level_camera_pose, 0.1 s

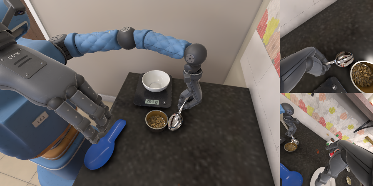R -132 221 163, 0 100 0, 94 0 -34, 96, tips 17 -13 122, 29 106 124, 6 107 125, -18 107 121. L 135 509 390, -56 83 1, -80 -55 26, 0, tips 15 -50 120, 24 -53 124, 6 -54 124, -13 -48 119. Camera 549, -5 74 68, 100 6 0
R467555291500600500594500466096t500500500i500500500m500500500r500500500 L534627347444583501420445526000t500500500i500500500m500500500r500500500

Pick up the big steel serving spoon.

L534630348444583500420445524000t507471482i498521489m500510495
